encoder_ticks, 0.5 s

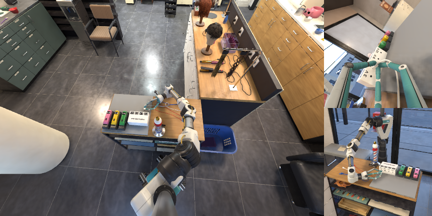R joints 43 49 -38 47 147 -97 75, 573 -306 58, 11 99 -3, 4 -3 -100, 5, tips 0 -12 199, 2 5 198, -7 5 198. Torso joints 367. Base. Head -42 60. Camera 52 -56 1025, 37 -33 -87, -67 -74 0
2542,2609,1619,2580,3723,946,2906,5,0,-12,199,2,5,198,-7,5,198,367,0,0,2048,1570,2731

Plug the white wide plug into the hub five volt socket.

2470,2605,1686,2649,3706,1016,2915,0,0,1,195,-9,-5,193,4,-3,193,367,0,0,2048,1570,2731
